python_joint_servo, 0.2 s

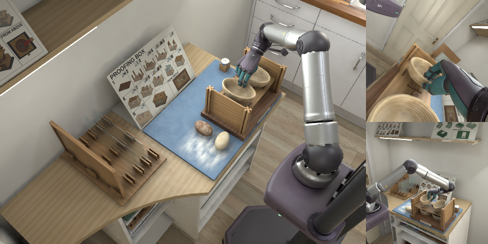R joints 44 57 7 65 -148 -98 38, 492 -210 187, 1 31 -95, -10 95 30, 0, tips 14 40 124, 24 55 125, 6 56 126, -10 43 56, -22 41 51. Torso joints 812. Base. Camera 37 675 1283, 39 -42 -82, -74 -67 -1
arm.servo_j([0.761, 1.001, 0.124, 1.132, -2.577, -1.709, 0.671])
arm.gripper.move(0.000)
arm.move_thumb(0.014, 0.040, 0.124)
arm.move_index(0.024, 0.055, 0.125)
arm.move_middle(0.006, 0.056, 0.126)
arm.move_ring(-0.010, 0.043, 0.056)
arm.move_little(-0.022, 0.041, 0.051)
torso.move(0.812)
base.move(0.000, 0.000, 0.000)

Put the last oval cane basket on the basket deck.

arm.servo_j([0.763, 0.999, 0.122, 1.142, -2.573, -1.696, 0.669])
arm.move_thumb(0.016, 0.058, 0.117)
arm.move_index(0.022, 0.047, 0.122)
arm.move_middle(0.005, 0.046, 0.121)
arm.move_ring(-0.010, 0.042, 0.056)
arm.move_little(-0.021, 0.041, 0.052)
